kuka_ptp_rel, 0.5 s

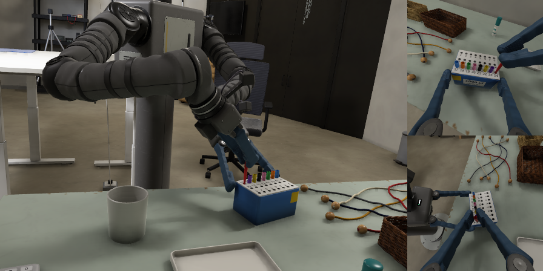R joints 41 59 -29 80 -107 94 -87, 596 -384 131, 28 62 -73, 91 -42 0, 7. L joints 62 -21 -89 59 30 -72 -87, 592 -330 59, 74 -34 -57, -42 -91 0, 119. Camera 887 -1040 372, -51 82 -27, 83 54 8

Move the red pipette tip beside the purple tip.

R: PTP_REL {A1 -2.67, A2 -1.85, A3 0.98, A4 -1.96, A5 -0.76, A6 -1.65, A7 -1.98}
R: GRIP(4.8)
L: GRIP(108.0)
